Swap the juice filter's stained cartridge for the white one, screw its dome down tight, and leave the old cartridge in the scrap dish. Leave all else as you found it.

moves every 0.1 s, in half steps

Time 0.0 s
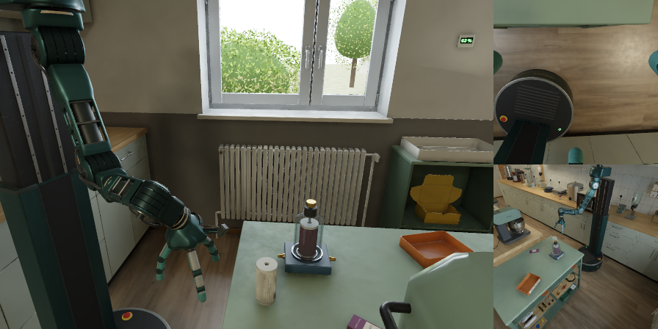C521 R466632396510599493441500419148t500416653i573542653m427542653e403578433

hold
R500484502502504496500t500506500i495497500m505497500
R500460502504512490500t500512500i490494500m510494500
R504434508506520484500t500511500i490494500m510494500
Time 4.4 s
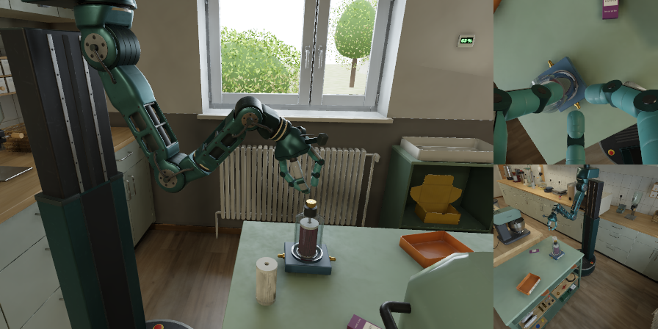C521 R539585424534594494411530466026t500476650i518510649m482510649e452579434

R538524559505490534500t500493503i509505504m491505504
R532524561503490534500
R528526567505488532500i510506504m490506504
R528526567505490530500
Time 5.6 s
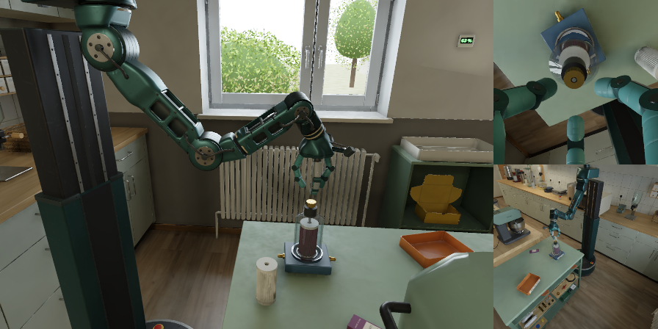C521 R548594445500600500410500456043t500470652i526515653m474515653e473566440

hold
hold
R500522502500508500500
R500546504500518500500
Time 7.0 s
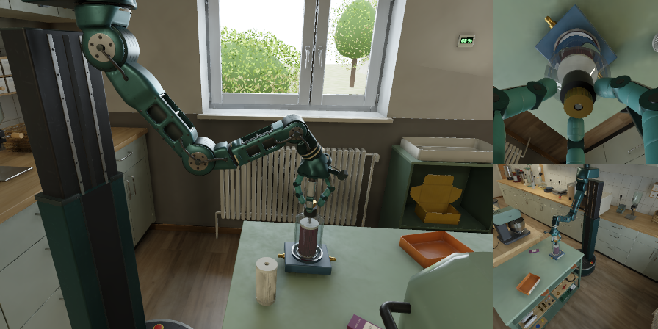C521 R548609446500600500402500480041t500471652i525514653m475514653e468571443

Rt500512500i490494500m510494500
Rt500503498i493496497m506497497
Ri494496495
Ri495497496
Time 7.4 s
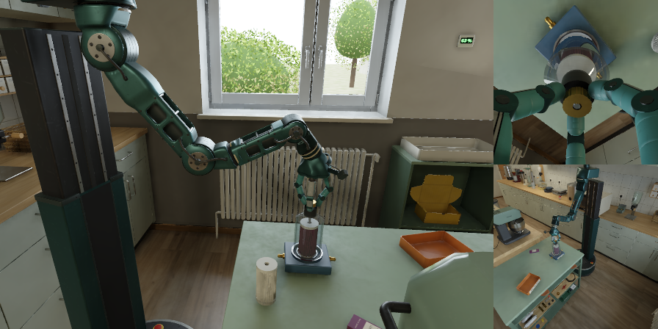C521 R548609446500600500402500480025t500479651i519511652m483510651e468570443

Rt500507499i491495497m507496498
Rt500508499i490494497m508495498
Rt500508498i489493496m509495497
Rt500508497i487493495m510494496
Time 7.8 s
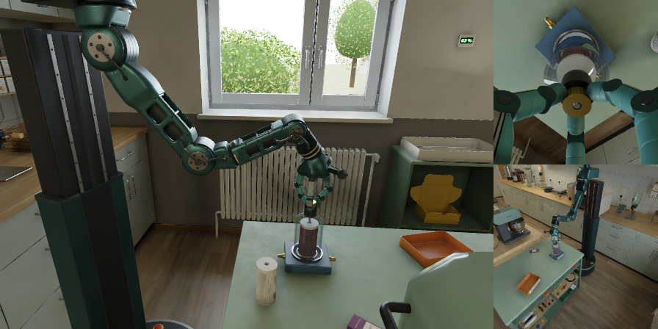C521 R548609446500600500402500480023t500481652i519511652m483510652e468570443

R502504502500500500500t500509496i486492494m511493494
Ri485491493m512493494
Rt500510495m513492493
Rt500511495i483490492m515492492
R502504502500478500500
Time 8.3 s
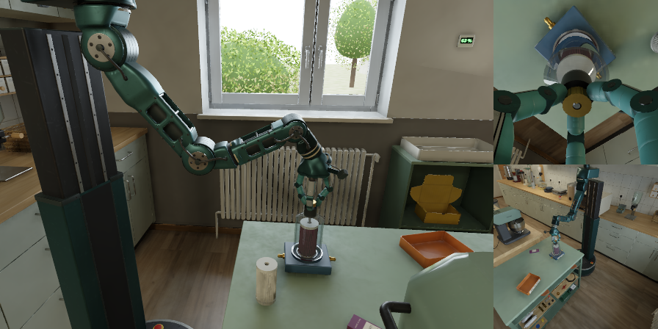C521 R548608446500600500402500480023t500481652i519511652m483510652e468570443

R500504502500440500500t500513494i481489490m517490491
R500504502502410500500
R502504502502400500500t500515493i479488488m518490489
R504506502502398500500i478487488m519489489
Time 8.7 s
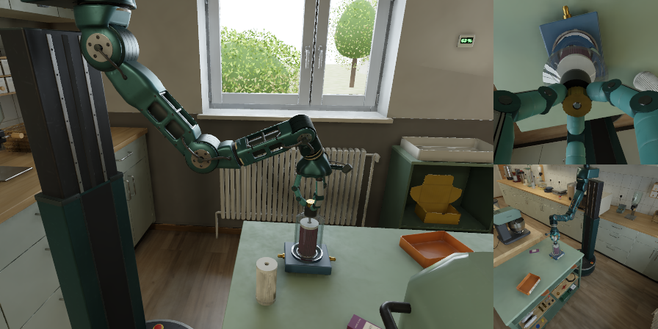C521 R548608446500600499425499434022t500481652i518511652m484509652e471568439

R502504502502396500500t500516492i478487487m520489488
R504504502504396500500t500516492i477486487m521488487
R504504502504396502500t500517491i475486485m522487486
R504504502502396502500
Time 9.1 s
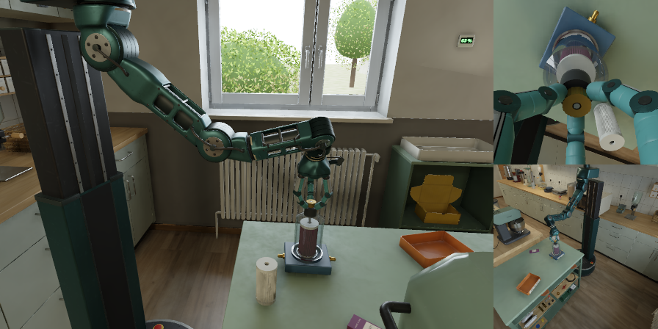C521 R548608446500600499496499400022t500481652i518510652m484509652e481559436

R504506504502396500500t500519490i474485483m524486484
R504504504504418500500
R504504506504456502500t500521489i472484482m526485482
Ri471483481m527485481
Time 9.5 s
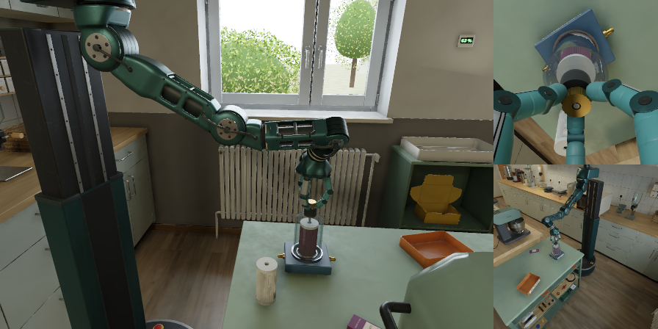C521 R548608446500600500540500408022t500481652i518510652m484509652e489547436

R504504506t500522488i470483480m528484480
hold
R502502502500500500500t500524487i469482479m529483479
Rt500524486i468481477m530482477
hold
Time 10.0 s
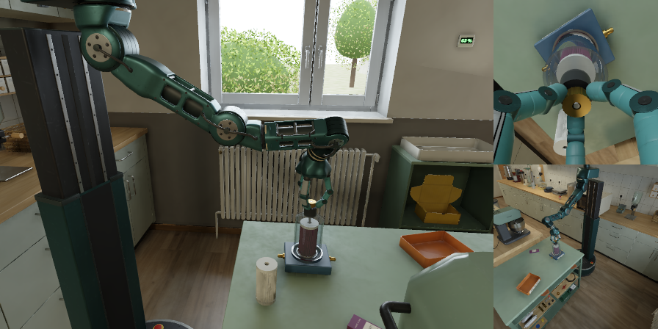C521 R548608446501600499540499408022t500482652i518510652m484509652e489548436

Rt500526485i466480475m532482476
R502500500500500500500i465480474m533481474
Rt500527484i465480473
Rt500528483i464479472m534480472
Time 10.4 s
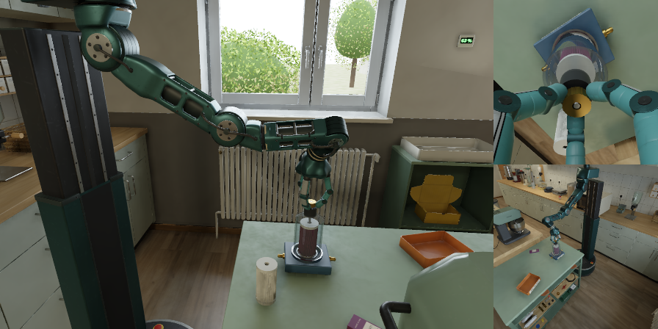C521 R548608446501600499540499408022t500482651i518510652m484509652e489548436

Ri463479471
R500500500500500500500t500529482i463478470m535480471
hold
hold
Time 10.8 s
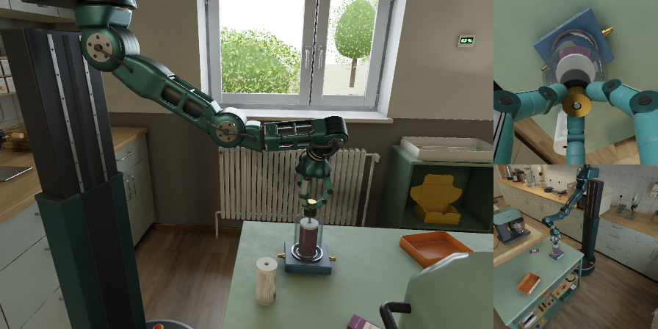C521 R548608446501600498540498408022t500482651i518510652m484509652e488549436

hold
R502502502502500502500
R504504504504502502500t500522487i470482478m528484479
R504504502504506502500t500507496i486492493m511493493
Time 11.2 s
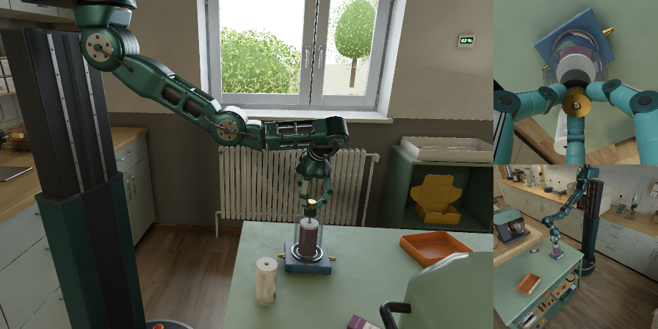C521 R548608446500600499539499408022t500482651i518510652m484509652e489548436

R504504500502518500500t500495501i501501500m497502500
R504504498500556500500t500493501i504502500m494503500
R502504498500596500500t500493501i505503501m494504501
R498502500502618500500t500495501m495503501
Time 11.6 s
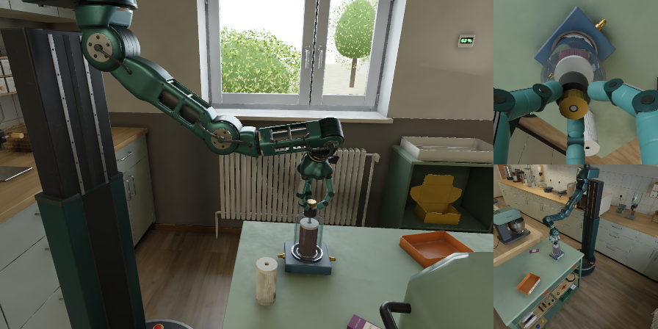C521 R549609445500600499504499400032t500475652i521512652m479512652e484555435

R496500500502622500500m496502501
R498500502500622498500t500501500m499500500
R500500502500622498500m501499500
R500500502500622498500
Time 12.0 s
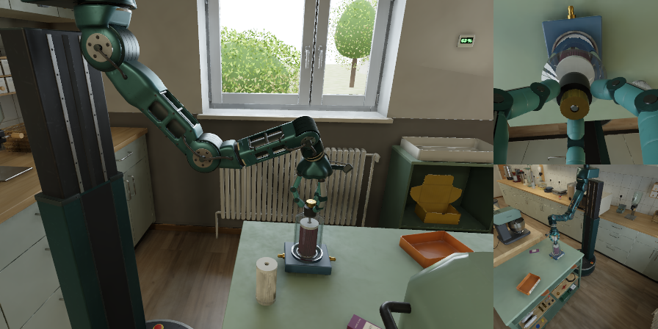C521 R548609445500600500434500425036t500473653i522513653m476514653e472568439

R500500502500612500500
R500500502500572498500
hold
hold
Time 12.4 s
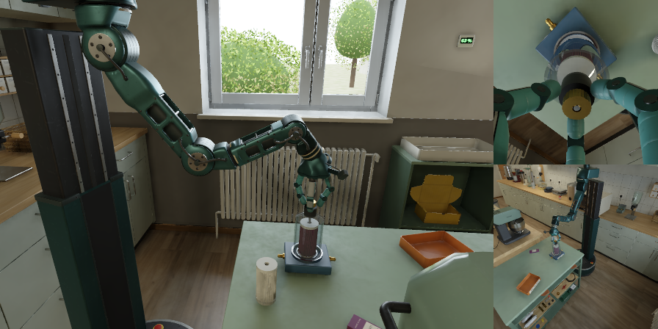C521 R548609446501600500402501480035t500474653i522513653m478513652e467571442

hold
Rt500505500i495497500m504497500
hold
R500500500500502500500t500505500i495497500m501500500
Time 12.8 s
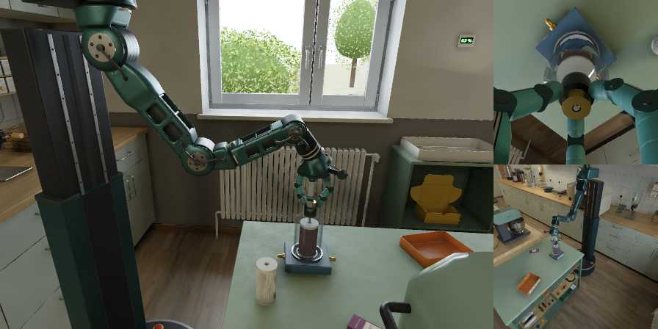C521 R548609446501600500402501480030t500478653i520512653m479512653e467571442

Rt500505500i499500500
Rt500506497i491495495m509495496
hold
R498502500500472502500t500506497i491495496m510494496
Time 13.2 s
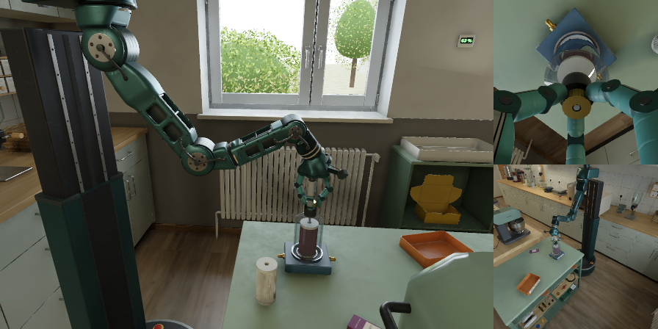C521 R548608446501600500402501481025t500481652i518510652m481511652e467571442

R498504500498424502500i491495497
R500504500500388500500t500507498i490494496m510494497
R500504498502376500500t500508497i489494495m510494496
R500504498502374502500t500509496i488493494m511493495
